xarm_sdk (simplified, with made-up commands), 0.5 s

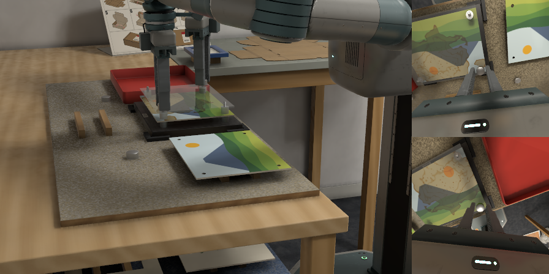R 483 -96 86, -1 0 -100, -52 -85 0, 32. L 628 108 86, 0 0 -100, 4 100 0, 32. Base. Camera 882 1459 452, -24 -92 -31, -97 26 -1
right.set_servo_cartesian([483.3, -96.2, 86.0, 179.9, 0.3, -31.3])
right.set_gripper_position(213)
left.set_servo_cartesian([627.5, 108.0, 85.6, 179.8, -0.3, 177.8])
left.set_gripper_position(212)
base.move(0.0, 0.0, 0.0)

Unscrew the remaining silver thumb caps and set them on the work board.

right.set_servo_cartesian([483.8, -95.4, 86.4, 179.9, 0.3, -45.3])
right.set_gripper_position(113)
left.set_servo_cartesian([628.3, 108.3, 85.5, 179.8, -0.3, 163.6])
left.set_gripper_position(113)
base.move(0.0, 0.1, 0.0)
